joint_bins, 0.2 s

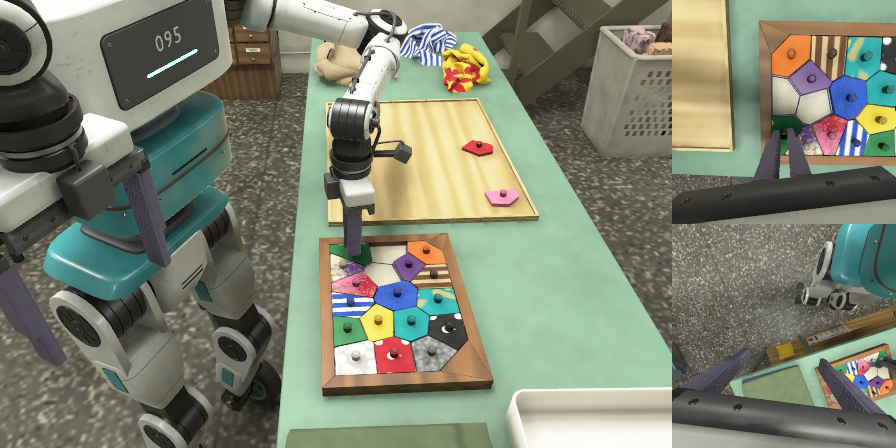R joints 114 75 -84 130 -65 108 -120, 300 -300 310, 0 0 -100, 0 100 0, 128. L joints 63 42 -86 121 66 -88 -63, 348 144 40, 1 0 -100, 63 -78 1, 13. Torso joints 400. Base. Camera 662 -503 687, -36 68 -64, 89 46 -2

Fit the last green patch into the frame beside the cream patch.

128 128 128 128 128 128 128 255 128 128 128 128 128 128 128 71 128 128 128 128
